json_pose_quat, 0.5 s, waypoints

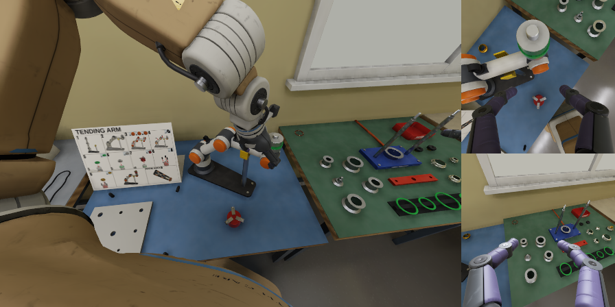R 529 -342 447, 85 15 -51, 17 -99 0, 66, tips 0 -42 146, 0 41 147. L 394 79 331, 36 -13 -92, -35 -94 0, 72, tips 0 45 146, 0 -44 147. Base. Head 24 47. Camera 91 31 663, 62 28 -73, 41 -91 0
{"right": {"position": [0.529, -0.342, 0.447], "rotation": [0.044, -0.866, -0.075, -0.492], "gripper": 0.066, "thumb": [0.000, -0.042, 0.146], "index": [0.000, 0.041, 0.147]}, "left": {"position": [0.394, 0.079, 0.331], "rotation": [0.033, 0.965, -0.177, 0.192], "gripper": 0.072, "thumb": [0.000, 0.045, 0.146], "index": [0.000, -0.044, 0.147]}, "base": [0.000, 0.000, 0.000], "head": [0.420, 0.819]}

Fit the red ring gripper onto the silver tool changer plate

{"left": {"position": [0.324, 0.119, 0.159], "rotation": [0.048, 0.949, -0.229, 0.213], "index": [0.000, -0.045, 0.147]}}
